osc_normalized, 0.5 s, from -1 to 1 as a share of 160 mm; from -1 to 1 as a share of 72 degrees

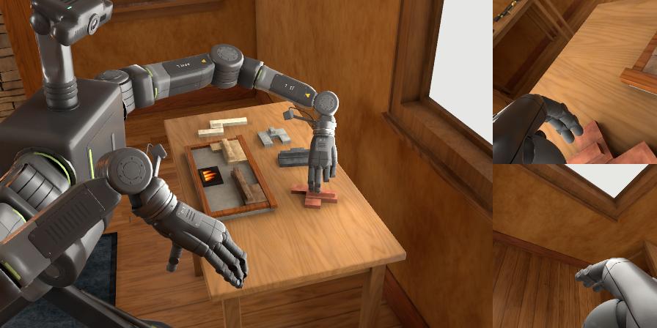R 408 -297 296, 0 -1 -100, 100 0 0, 96, tips 15 -12 123, 21 106 124, 4 106 125, -13 107 122, -28 104 102. L 567 316 54, 0 0 -100, 2 100 0, 36, tips 15 -21 125, 23 -72 125, 6 -72 126, -10 -40 66, -22 -39 60. Base. Camera 602 -919 910, -15 83 -54, 99 15 -4

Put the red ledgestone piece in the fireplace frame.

[0.000, 0.000, 0.000, 0.000, 0.000, 0.000, -1.00, 0.000, 0.000, 0.000, 0.000, 0.000, 0.000, 0.000, 0.000, 0.000, 0.000, 0.000, 0.000, 0.000, 0.000, 0.000, 0.001, -0.002, -0.119, -0.002, 0.004, -0.004, 1.00, 0.000, -0.037, -0.005, 0.001, 0.060, 0.002, 0.002, 0.053, -0.002, 0.000, 0.000, 0.000, 0.000, 0.000, 0.000, 0.000, 0.000, 0.000]
